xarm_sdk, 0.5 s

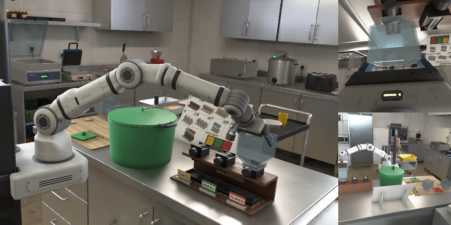R 613 -567 254, 71 10 -69, -14 99 0, 104. Base. Camera -387 -1312 641, 60 76 -25, 79 -61 5
arm.set_servo_cartesian([612.8, -567.4, 254.1, 179.9, 46.1, -171.9])
arm.set_gripper_position(801)
base.move(0.0, 0.0, 0.0)

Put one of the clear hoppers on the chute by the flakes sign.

arm.set_servo_cartesian([612.0, -567.0, 253.9, 179.9, 46.1, -172.0])
arm.set_gripper_position(850)
base.move(0.1, 0.0, 0.0)
